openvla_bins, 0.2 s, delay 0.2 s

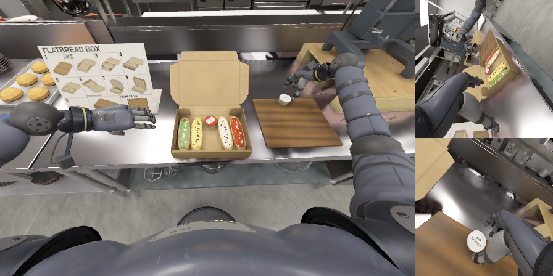R 405 -229 696, -17 56 81, -11 -83 55, 49, tips 15 3 124, 15 90 125, 6 43 74, -10 40 66, -22 39 59. L -242 -31 488, 7 11 99, -97 25 4, 96, tips 15 12 123, 21 -101 126, 4 -106 126, -13 -107 121, -28 -104 102. Base. Head -4 57. Camera 538, 0 -54 -84

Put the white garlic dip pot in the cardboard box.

128 135 139 128 128 128 130 128 128 128 128 128 128 128 128 128 128 128 128 128 128 128 128 128 128 128 128 128 255 128 128 128 128 128 128 128 128 128 128 128 128 128 128 128 128 128 128 128 128
